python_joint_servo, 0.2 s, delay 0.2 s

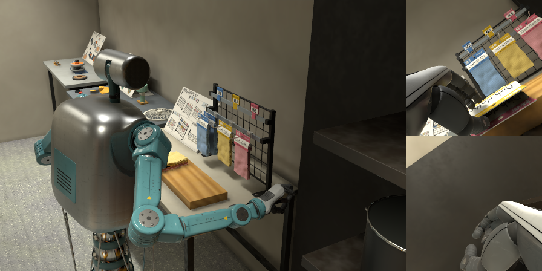R joints -49 40 50 116 22 7 38, 378 -565 263, 81 -14 -57, 56 -10 82, 6, tips 18 32 107, 18 62 108, 6 43 74. L joints -29 34 8 106 0 20 41, 406 346 83, 73 -27 -63, -64 4 -76, 25, tips 15 -26 124, 21 -66 126, 4 -67 126. Torso joints 295. Base. Camera -649 -1353 1005, 59 71 -37, 77 -64 0
right.servo_j([-0.854, 0.694, 0.869, 2.030, 0.392, 0.118, 0.657])
right.gripper.move(0.006)
right.move_thumb(0.018, 0.032, 0.107)
right.move_index(0.018, 0.062, 0.108)
right.move_middle(0.006, 0.043, 0.074)
left.servo_j([-0.499, 0.602, 0.134, 1.842, -0.008, 0.350, 0.710])
left.gripper.move(0.025)
left.move_thumb(0.015, -0.026, 0.124)
left.move_index(0.021, -0.066, 0.126)
left.move_middle(0.004, -0.067, 0.126)
torso.move(0.295)
base.move(0.000, 0.000, 0.000)

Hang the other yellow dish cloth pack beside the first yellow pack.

right.move_thumb(0.018, 0.031, 0.107)
right.move_index(0.018, 0.061, 0.107)
left.servo_j([-0.414, 0.443, 0.161, 1.641, -0.051, 0.738, 0.621])
left.gripper.move(0.007)
left.move_thumb(0.016, -0.038, 0.122)
left.move_index(0.021, -0.058, 0.124)
left.move_middle(0.004, -0.062, 0.125)
